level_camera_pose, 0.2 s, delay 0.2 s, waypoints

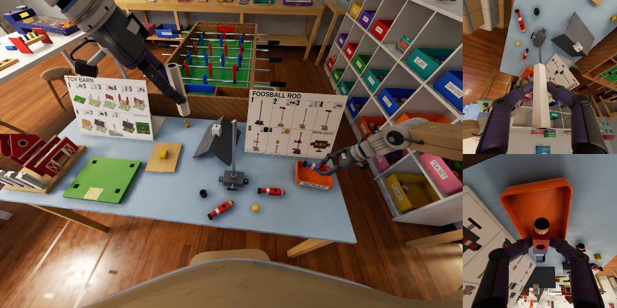R 380 599 386, -41 90 18, -40 1 -92, 15, tips 0 -15 145, 0 17 145. L -110 196 309, 43 88 20, -41 0 91, 15, tips 0 16 146, 0 -15 146. Base. Head -3 52. Camera 678, 0 79 61, 100 0 0
R595650346459590518460501408015t500500500i500500500 L473549327543588520459500591015t500500500i500500500 B500500500 E500500

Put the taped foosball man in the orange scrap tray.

R596659346459590518460501408001t500520490i500472486 L472549327543588520459500591001t500478489i500530484
